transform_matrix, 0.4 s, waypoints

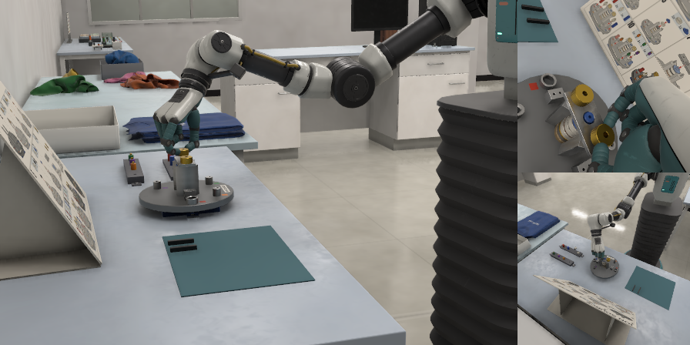R 663 -292 99, 1 2 -100, 87 50 2, 9, tips 17 30 106, 18 63 108, 6 45 63, -10 43 56, -22 42 51. Base. Camera 1051 1013 407, -38 -89 -25, -92 40 -2
matrix: -0.501 0.865 0.014 0.663 0.865 0.501 0.017 -0.292 0.008 0.020 -1.000 0.099; gripper: 0.009; thumb: 0.017 0.030 0.106; index: 0.018 0.063 0.108; middle: 0.006 0.045 0.063; ring: -0.010 0.043 0.056; little: -0.022 0.042 0.051
base: 0.000 0.000 0.000

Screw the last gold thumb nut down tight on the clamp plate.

matrix: -0.335 0.942 0.016 0.664 0.942 0.335 0.015 -0.292 0.009 0.020 -1.000 0.096; gripper: 0.000; thumb: 0.018 0.037 0.103; index: 0.019 0.055 0.104; little: -0.021 0.042 0.051
